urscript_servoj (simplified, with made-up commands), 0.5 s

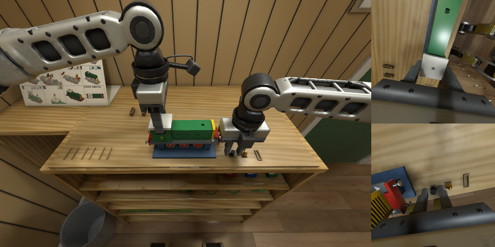R joints 86 45 -92 121 86 -88 -104, 361 -146 34, 0 0 -100, 0 -100 0, 27. L joints 95 28 -81 107 98 -99 -9, 388 67 141, 0 0 -100, -100 -1 0, 55. Torso joints 399. Base. Head 0 45. Camera 121 0 394, 71 0 -71, 0 -100 0
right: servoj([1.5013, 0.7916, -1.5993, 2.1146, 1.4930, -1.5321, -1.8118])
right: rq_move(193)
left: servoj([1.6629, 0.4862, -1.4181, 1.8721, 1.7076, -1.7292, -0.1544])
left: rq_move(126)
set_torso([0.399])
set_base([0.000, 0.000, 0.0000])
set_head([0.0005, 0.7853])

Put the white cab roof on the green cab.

right: servoj([1.4929, 0.7917, -1.6040, 2.1145, 1.4811, -1.5253, -1.8119])
left: servoj([1.6623, 0.4856, -1.4195, 1.8719, 1.7067, -1.7288, -0.1539])
left: rq_move(137)
set_base([0.000, 0.000, 0.0002])
